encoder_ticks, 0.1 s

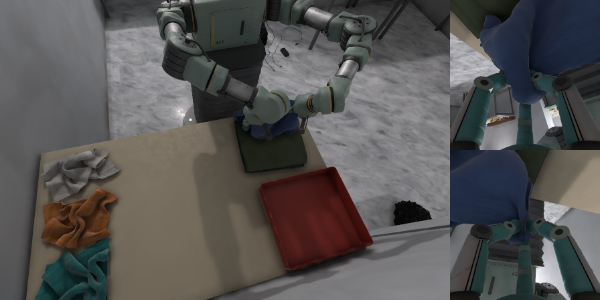R joints 110 7 -117 73 -74 111 -54, 444 -16 198, -50 1 -86, -27 -95 15, 4, tips 0 -13 145, 8 2 145, -8 3 146. L joints 106 26 -109 78 -96 127 -83, 461 160 198, -50 0 -86, 3 -100 -1, 6, tips 0 9 146, 8 -10 144, -9 -5 146. Torso joints 307. Base. Camera 886 -274 897, -41 16 -90, 28 96 5
3303,2125,722,2876,1206,3317,1438,4,0,-13,145,8,2,145,-8,3,146,3252,2342,813,2941,955,3495,1098,6,0,9,146,8,-10,144,-9,-5,146,307,0,0,2048

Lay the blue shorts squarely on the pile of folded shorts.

3288,2105,703,2809,1190,3341,1381,26,0,9,131,-23,-13,119,23,-13,119,3247,2311,793,2872,943,3499,1052,23,0,-17,128,-15,9,123,22,12,120,307,0,0,2048
